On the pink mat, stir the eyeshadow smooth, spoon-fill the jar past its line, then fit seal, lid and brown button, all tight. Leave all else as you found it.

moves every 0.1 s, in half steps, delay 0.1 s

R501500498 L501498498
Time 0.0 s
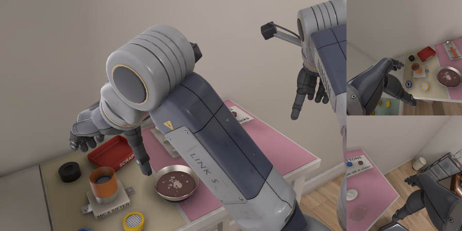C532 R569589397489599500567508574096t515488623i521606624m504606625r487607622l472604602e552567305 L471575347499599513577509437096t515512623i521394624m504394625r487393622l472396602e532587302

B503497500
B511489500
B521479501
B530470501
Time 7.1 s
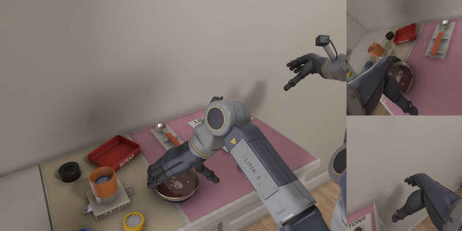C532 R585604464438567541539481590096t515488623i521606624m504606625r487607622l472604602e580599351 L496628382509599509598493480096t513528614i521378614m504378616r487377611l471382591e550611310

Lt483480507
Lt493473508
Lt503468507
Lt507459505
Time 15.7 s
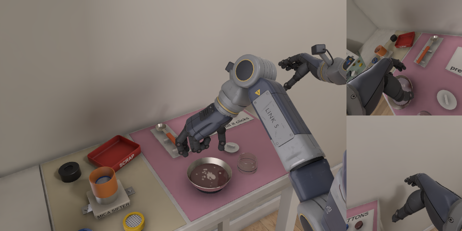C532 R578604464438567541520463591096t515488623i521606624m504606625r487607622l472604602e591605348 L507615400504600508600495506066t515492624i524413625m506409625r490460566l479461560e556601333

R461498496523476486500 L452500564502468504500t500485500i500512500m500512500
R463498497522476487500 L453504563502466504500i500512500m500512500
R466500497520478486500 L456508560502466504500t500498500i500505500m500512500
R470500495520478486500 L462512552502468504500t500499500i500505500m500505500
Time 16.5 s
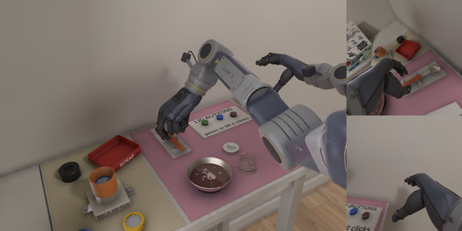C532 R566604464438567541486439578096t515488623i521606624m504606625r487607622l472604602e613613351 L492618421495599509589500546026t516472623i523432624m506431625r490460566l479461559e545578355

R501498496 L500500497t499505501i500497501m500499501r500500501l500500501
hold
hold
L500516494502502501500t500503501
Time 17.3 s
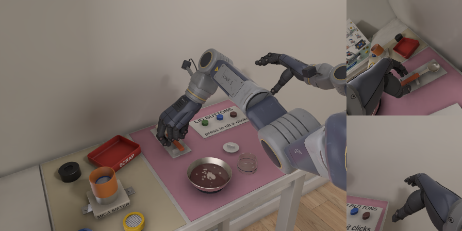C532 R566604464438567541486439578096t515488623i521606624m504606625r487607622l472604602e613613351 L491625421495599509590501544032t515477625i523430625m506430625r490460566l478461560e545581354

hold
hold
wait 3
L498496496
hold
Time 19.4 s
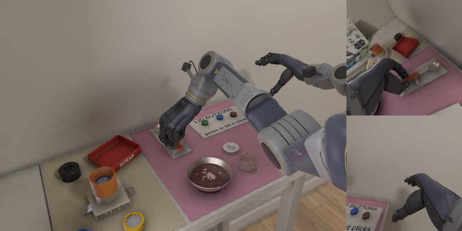C532 R566604464438567541486439578096t515488623i521606624m504606625r487607622l472604602e613613351 L491625421495599509590501544007t515463623i521440625m506441625r490460562l479460557e546582353

L502468494495516509500t503470485i498517493m500516492r500500497l500500498
L504468493493526515500t504477490i493509496m501514493l500500498
L505470491494530516500t504486495i496506498m501512495r500499497l500500498e520528477
L503470487491530516500t503491497i498502499m499510495l500499498
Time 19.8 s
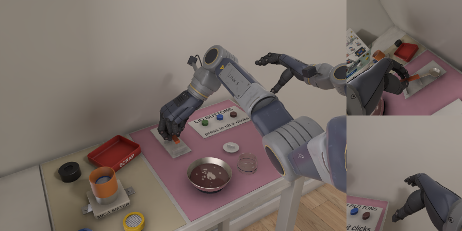C532 R566604464438567541486439578096t515488623i521606624m504606625r487607622l472604602e613612351 L492617420487599507596511527006t515462623i523444624m506439626r490460559l479460554e549586350

L504470483490530515500t502493498m500509496r500499498l500499498
L506472481490530515500t500493498m500509496l500499498
L507476480488530516500t499487495i500505498m499510495r499499499
L505476476488530516500t500478491i499508497m499513493
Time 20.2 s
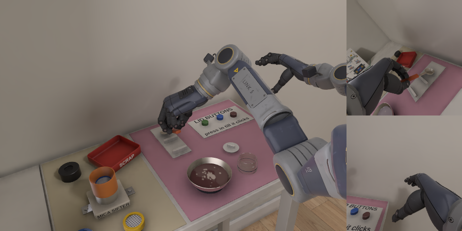C532 R566604464438567541486439578096t515488623i521606624m504606625r487607622l472604602e613612351 L492612417478597503597522506007t517464624i523444624m506441625r490459557l478459552e551593343

L507478474487530515500t500477490r499498499
L508480473487530515500t499476490i499507498m500514493
L507482471485530514500t498478490i499505498m500515492
L506484468485528514500t496482492i499504499m499513493l500499500
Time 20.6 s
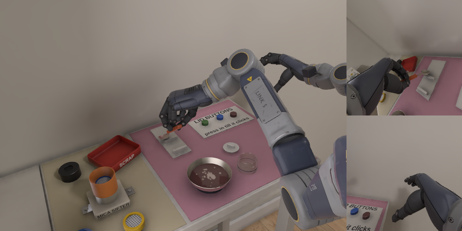C532 R566604464438567541486439578096t515488623i521606624m504606625r487607622l472604602e613612351 L493607411467594500592533480002t519461623i523447623m507441625r490457556l478459551e551600334

L508484467484528512500t494490496i500499500m499508496r500499499
L508486467483528514500t493493497i500497501m499507497
L508486467483528514500t493496498i501496501m500506497
L508488467481528513500m500508496
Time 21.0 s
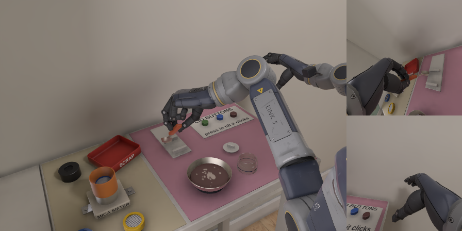C532 R566604464438567541486439578096t515488623i521606624m504606625r487607622l472604602e613612351 L495603404456590497582538456004t517462623i523445624m506440625r490457556l478458551e550606325

L507490464480526511500t496492497i499502499
L507490464480526511500t498486495i499506498m499510495
L508490467480526511500t500480492i498508497m499512494
L508492467480526511500t500477490i499507497m499514493
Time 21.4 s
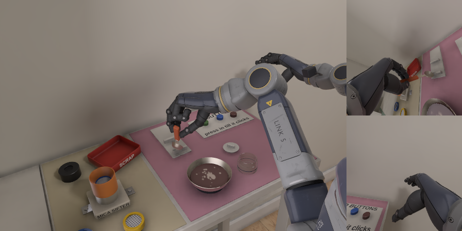C532 R566604464438567541486439578096t515488623i521606624m504606625r487607622l472604602e613612351 L496601397447585493567536435004t515463623i523447623m506441625r490456555l478458551e549609317

L508494467478524513500i499504499m499515493
L506494468477524512500i500502499m499516492
L507494471475524510500
L507496471475524510500t499481492m501517492
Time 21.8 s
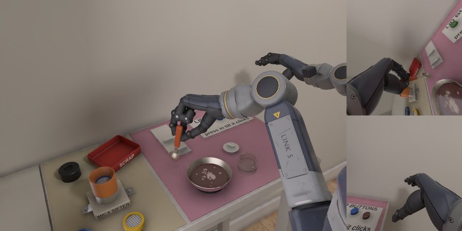C532 R566604464438567541486439578096t515488623i521606624m504606625r487607622l472604602e613612351 L497599389437577490547527416001t516461623i522450622m505440625r490456555l478458551e548612310

L507498471475522510500t498482493
L507498474475522510500
L507498477472522510500t498483494i500500501m498514494
L506500481474520509500t497485494i500498501m498513494
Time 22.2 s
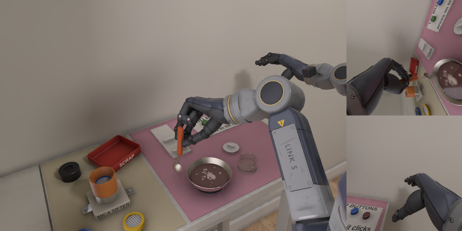C532 R566604464438567541486439578096t515488623i521606624m504606625r487607622l472604602e613612351 L498599384430570487532514406002t515462623i522450622m508440625r490456555l478458551e547613306

L503500484478516507500t497488496i500497502m498512495
L503500487482512505500t496493497i500496501m499510495
L502500491492508503500t496495498i501496501m499509496
L501500496499502502500t497497499i501497501m500507497
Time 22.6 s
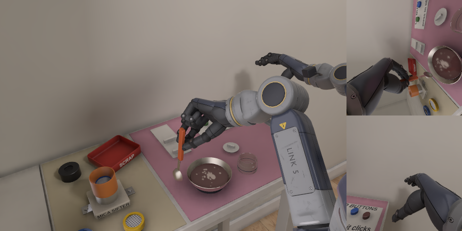C532 R566604464438567541486439578096t515488623i521606624m504606625r487607622l472604602e613612351 L499599381425564485520500402005t514463624i523446624m506440625r490456555l478458551e546613304

Lt498495498i500500501m500508496r500500501l501501500
L500498500t500488496i499504499m499511495r500501501
L500496500500500500500t500486495
L501484498m499510496
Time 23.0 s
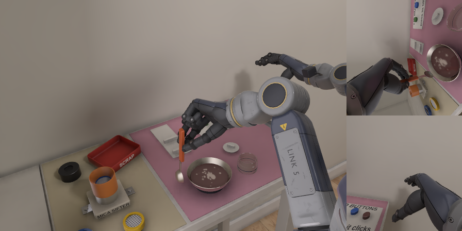C532 R566604464438567541486439578096t515488623i521606624m504606625r487607622l472604602e613612351 L499599381425564485520500402005t514464624i523447624m506441625r490457556l478459551e546613305

L500474497504498498500t499487496r500499499
L498476499517494499500m500511495
L500484500528488498500
L500488503532486496500t499489496i500499500m499510496
